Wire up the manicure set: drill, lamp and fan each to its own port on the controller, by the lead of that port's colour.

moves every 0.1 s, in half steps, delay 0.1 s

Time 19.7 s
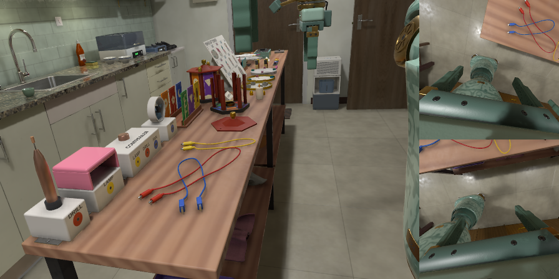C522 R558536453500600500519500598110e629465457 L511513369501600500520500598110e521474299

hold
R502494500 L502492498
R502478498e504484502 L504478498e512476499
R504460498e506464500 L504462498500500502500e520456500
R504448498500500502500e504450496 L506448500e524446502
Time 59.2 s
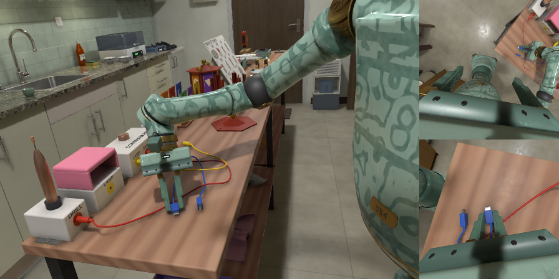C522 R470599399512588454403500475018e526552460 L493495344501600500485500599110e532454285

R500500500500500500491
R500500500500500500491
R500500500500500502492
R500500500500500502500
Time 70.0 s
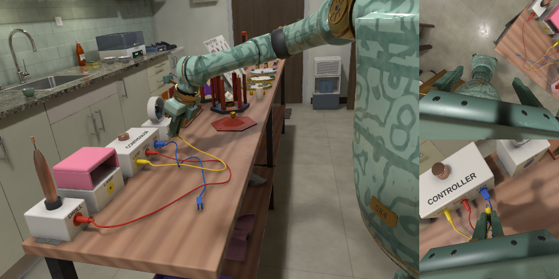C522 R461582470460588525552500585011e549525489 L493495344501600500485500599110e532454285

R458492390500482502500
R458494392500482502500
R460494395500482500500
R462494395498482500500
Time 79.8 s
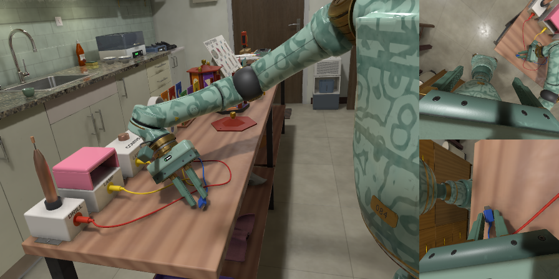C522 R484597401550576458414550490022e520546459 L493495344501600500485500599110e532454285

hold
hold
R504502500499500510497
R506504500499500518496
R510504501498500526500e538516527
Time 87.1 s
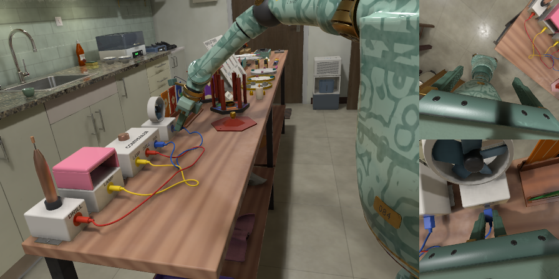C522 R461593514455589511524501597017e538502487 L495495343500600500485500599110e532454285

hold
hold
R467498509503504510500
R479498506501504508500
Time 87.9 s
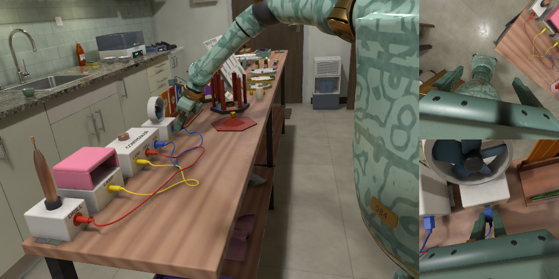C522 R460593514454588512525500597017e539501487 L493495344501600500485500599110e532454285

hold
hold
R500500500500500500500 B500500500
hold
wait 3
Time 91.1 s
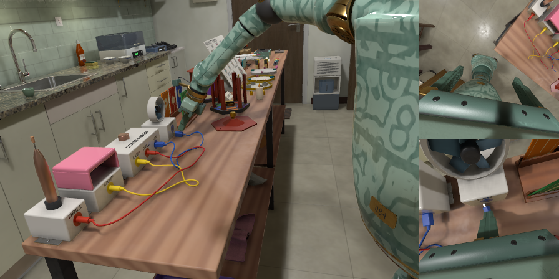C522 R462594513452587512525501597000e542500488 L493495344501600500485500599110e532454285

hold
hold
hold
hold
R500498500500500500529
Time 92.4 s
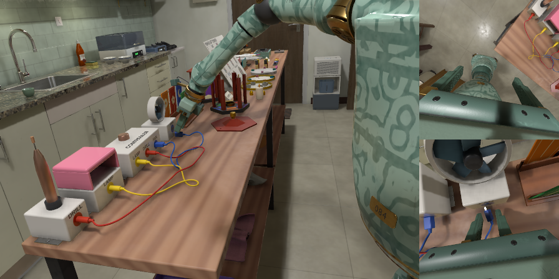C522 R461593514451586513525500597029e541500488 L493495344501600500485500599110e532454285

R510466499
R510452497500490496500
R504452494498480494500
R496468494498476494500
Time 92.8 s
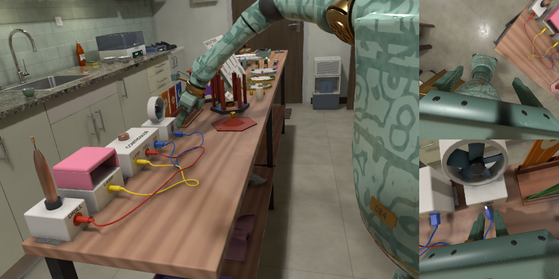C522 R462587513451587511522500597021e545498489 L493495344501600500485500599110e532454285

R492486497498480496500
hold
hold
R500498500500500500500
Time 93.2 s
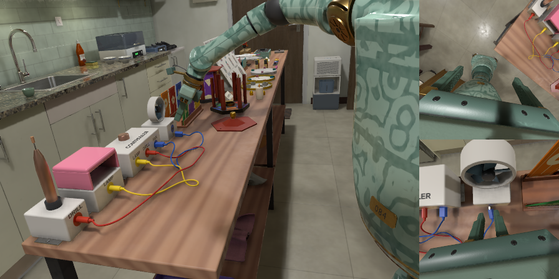C522 R461583513453588504509501600021e548502491 L493495344501600500485500599110e532454285

hold
hold
hold
Re506508502
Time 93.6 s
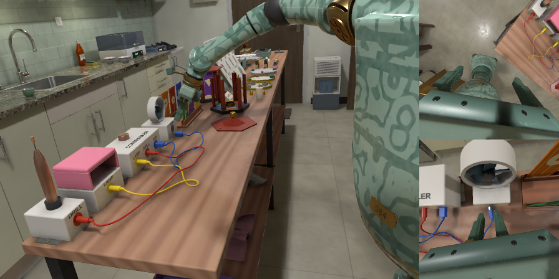C522 R461583513453588504509501600021e548502491 L493495344501600500485500599110e532454285

R502494498500496500500e516520505
R502490498498494502500e527538508
R502488498498494504500e533556509
R504488500498494504500e534576505
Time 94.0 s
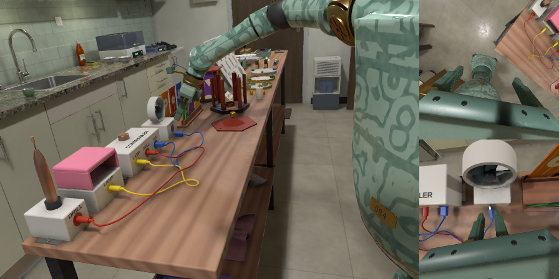C522 R461582512453588502507501600021e551506492 L493495344501600500485500599110e532454285

R504490502500494502500e533594494
R502494504502498502500e517604485
R498502504504502500500e502610472
R498508502504506498500e487602463
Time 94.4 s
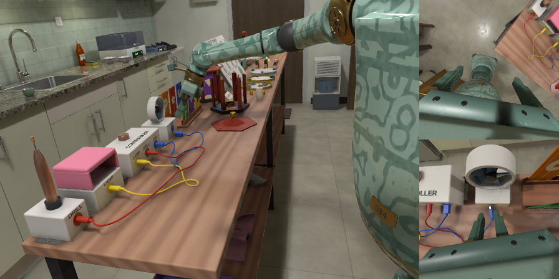C522 R462580513451587500503502600021e557524491 L493495344501600500485500599110e532454285

R496510498502508498500e477590458
R498510496500506496500e473570460
R498510494500506496500e476548468
R498506496e485526481
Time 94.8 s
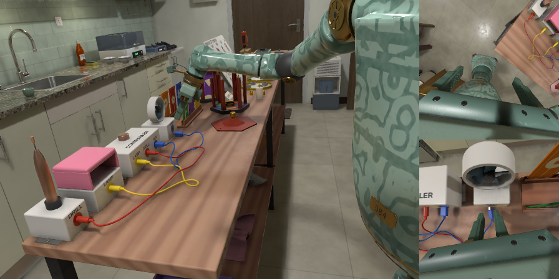C522 R461582513452588503507500600021e553543483 L493495344501600500485500599110e532454285

hold
hold
R500512500
R498528500500502500500
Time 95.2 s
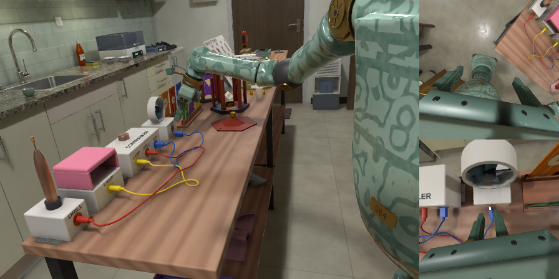C522 R461583513453588504509500600021e552546480 L493495344501600500485500599110e532454285

R496544500500504500500
R496552500500504500500
R496548500500504500500
R498536500
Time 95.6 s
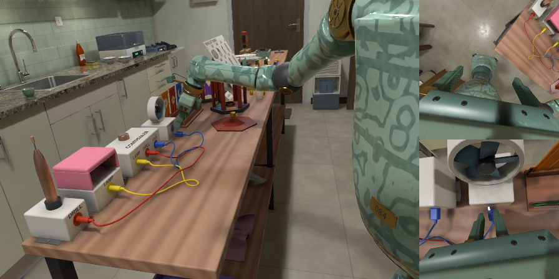C522 R460592513453588505511500599021e551549478 L493495344501600500485500599110e532454285

R500526500
R502520500
R502512500
hold
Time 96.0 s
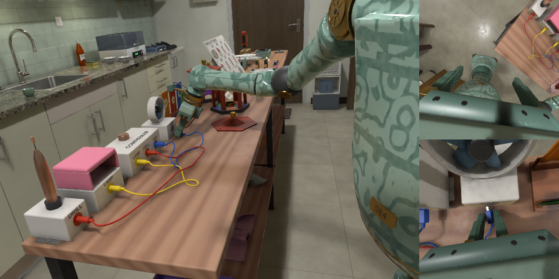C522 R460598513453588505512500599021e550551476 L493495344501600500485500599110e532454285

hold
hold
R500498498502500500489
hold
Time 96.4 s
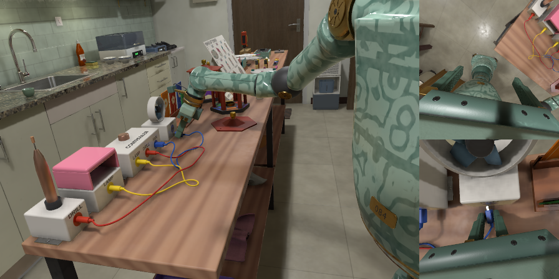C522 R460599513453588505512500599021e550551476 L493495344501600500485500599110e532454285

R502498500500500500497
R502498500
hold
hold
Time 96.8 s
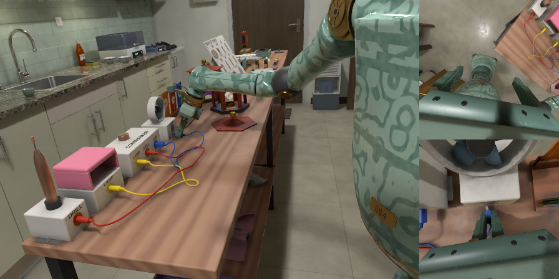C522 R460599513453588506512500599011e550551476 L493495344501600500485500599110e532454285

R504498500500504500500
R510498501500512500500
R518496501500522500500
R524496502500530502500
R528496502500534500500
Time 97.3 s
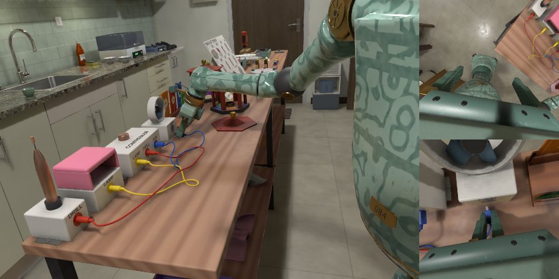C522 R462598513454588510520500598011e552552477 L493495344501600500485500599110e532454285

R530500502500534500500
R526502502500530500500
R522502502500524500500
R514500501500516500500
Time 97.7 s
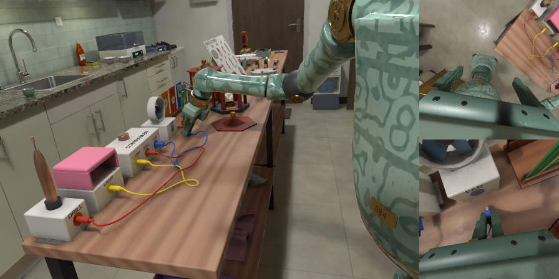C522 R468598514457588520543500590011e558555476 L493495344501600500485500599110e532454285

hold
hold
hold
hold
hold
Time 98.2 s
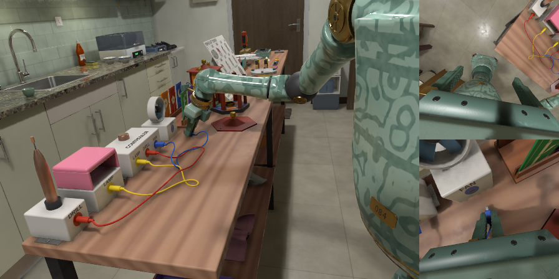C522 R469599514459588523549500587011e559555476 L493495344501600500485500599110e532454285

R500500498
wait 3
R500498500500500500511
hold
hold
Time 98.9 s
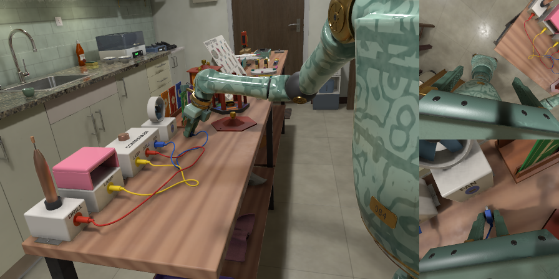C522 R469599514459588523549500587022e559555476 L493495344501600500485500599110e532454285

hold
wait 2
R500482498
R500464498e500496502
R502444500
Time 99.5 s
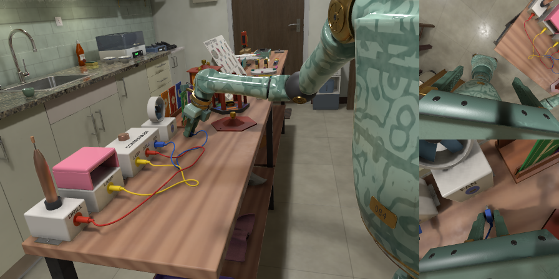C522 R469598514459588523549500587022e559555476 L493495344501600500485500599110e532454285

R504436498
R506442498
R506460496
R502478498
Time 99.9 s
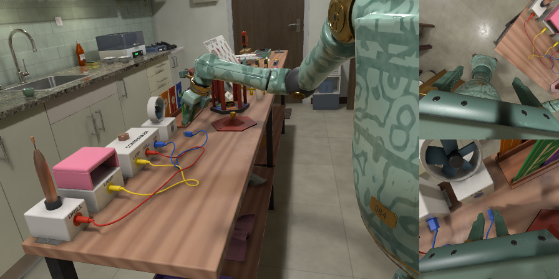C522 R470586513459588523549500587022e560552478 L493495344501600500485500599110e532454285

hold
hold
hold
hold
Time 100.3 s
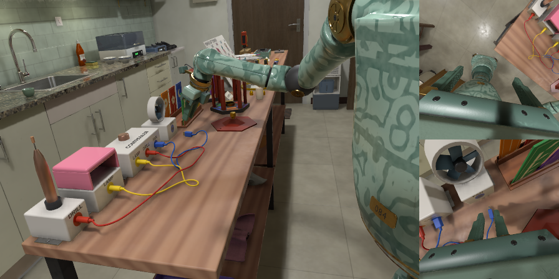C522 R470583513459588523549500587022e560551479 L493495344501600500485500599110e532454285

R502504502492500505500
R502508504481500511500
R502512506475498514500
R502512506471498518500
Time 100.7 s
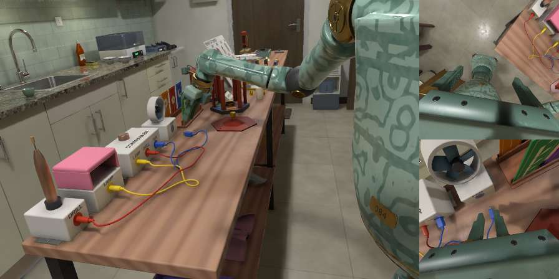C522 R470585514455588515549510587022e560552479 L493495344501600500485500599110e532454285

R502514506468498520500
R502514506467496517500
R501514508467496517500
R503516508469498516500
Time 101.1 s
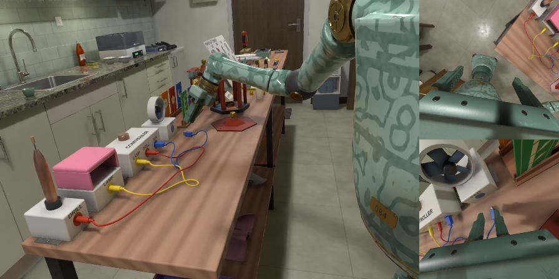C522 R470588515444582494543536583022e560554477 L493495344501600500485500599110e532454285

R504530504479500510500
R502540502490500505500
R500538500
R500526500
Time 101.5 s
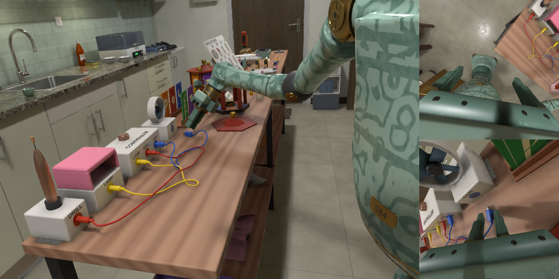C522 R471594516438577482540550577022e557555476 L493495344501600500485500599110e532454285

R502512500502500500500
R502504500
hold
hold
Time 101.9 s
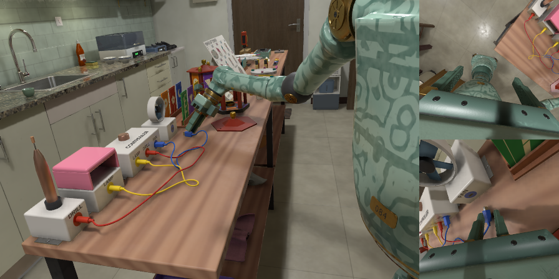C522 R470597516438576483540550577022e556555475 L493495344501600500485500599110e532454285

hold
R498502494
R495502486
R491504481
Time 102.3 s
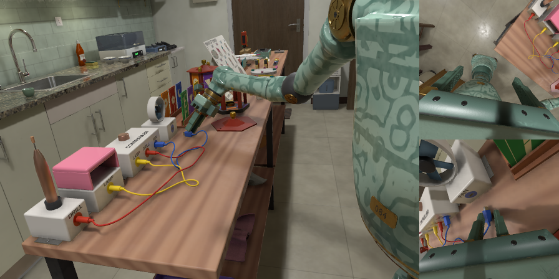C522 R470596515438576483540550577022e556556475 L493495344501600500485500599110e532454285

R493506483
R497506490
hold
R500502498
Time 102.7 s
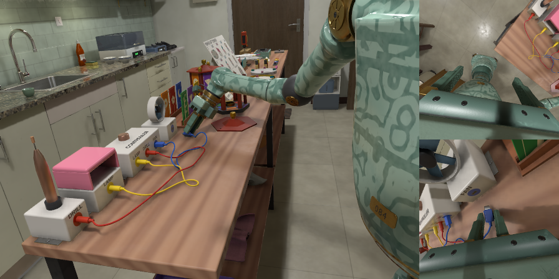C522 R469597513438576483540550577022e557557474 L493495344501600500485500599110e532454285

hold
R500502498500500498497
R498502496506500496500
R498502494515500491500
R497504492523500488500
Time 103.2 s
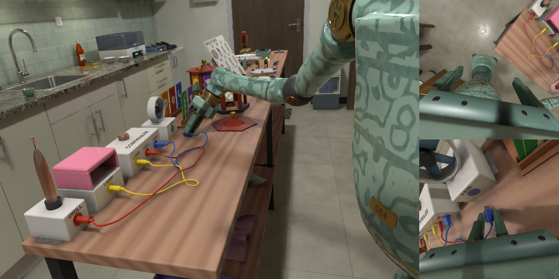C522 R469597513439578484540548578021e557557474 L493495344501600500485500599110e532454285

R497504492529500486500
R497506492529500484496
R496508494529500484509e498506496
R496508494531500484500e496506494
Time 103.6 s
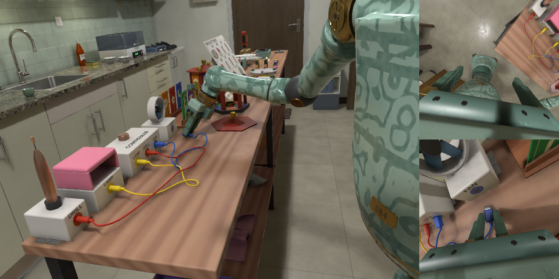C522 R468598511447585500544528585020e559558474 L493495344501600500485500599110e532454285

R498508494529500484500
R498504496525500486497
R500502498519498489496
hold
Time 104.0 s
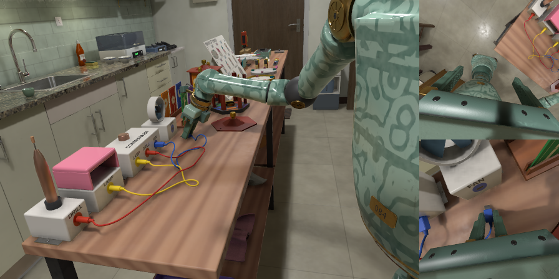C522 R468599510456588518546505589018e558558473 L493495344501600500485500599110e532454285

R500500500502500498500
hold
R500500500500500500496
R500500500500500500509
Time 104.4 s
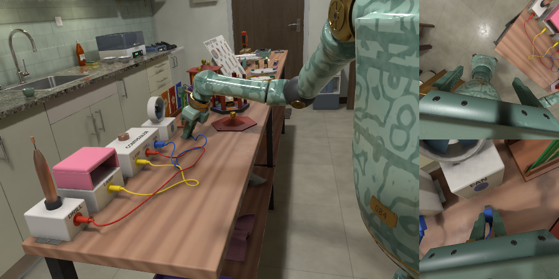C522 R467599510458588521546500589017e558558473 L493495344501600500485500599110e532454285

hold
hold
R500500500500500500490
hold
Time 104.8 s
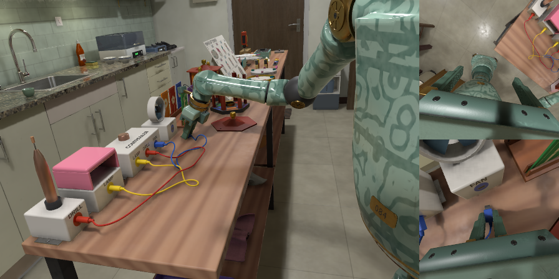C522 R467599510458588521546500589017e558558473 L493495344501600500485500599110e532454285

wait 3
R500486500
R500468500
R500444504500496500500
R501428510500492502500
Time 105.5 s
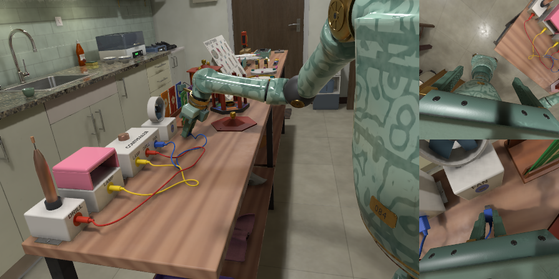C522 R467596510458588522546500589017e558557474 L493495344501600500485500599110e532454285

R500428522498482502500
R500440530498472500500
R498460530498472500500
R500478524498480500500
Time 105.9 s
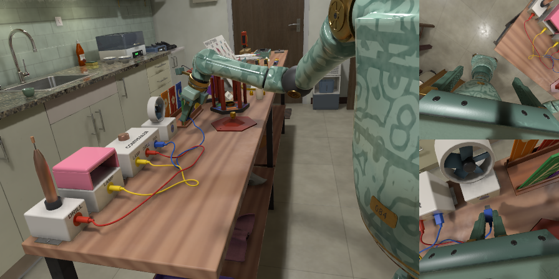C522 R467583514456588515534501594017e557551479 L493495344501600500485500599110e532454285

R501492512500490500500
hold
hold
hold
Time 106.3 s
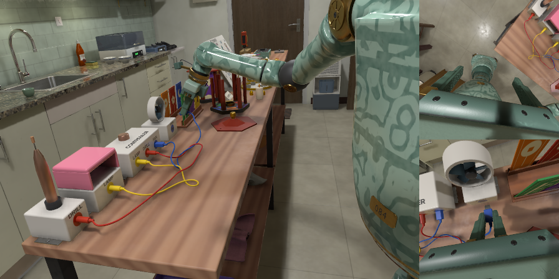C522 R467580517454588511525501597017e556548480 L493495344501600500485500599110e532454285

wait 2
R498516494500500504500
R497534490501500508500
R493554483503500514500
R487558481505500516500
